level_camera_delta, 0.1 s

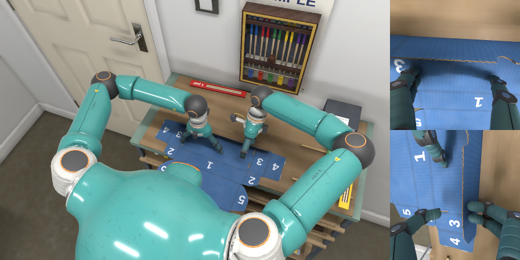R 94 958 543, -18 96 -21, 37 26 89, 43, tips 0 -32 130, 12 28 129, -12 30 130. L -65 981 583, 0 100 0, 91 0 -41, 126, tips 0 75 146, 12 -75 146, -12 -75 146. Base. Camera 1855, -8 83 55, 100 9 0

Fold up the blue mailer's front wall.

R514495529501500500499t500500500i500503502m500498500 L498510500500499501500t500499499i500503502m500502501 B500500500
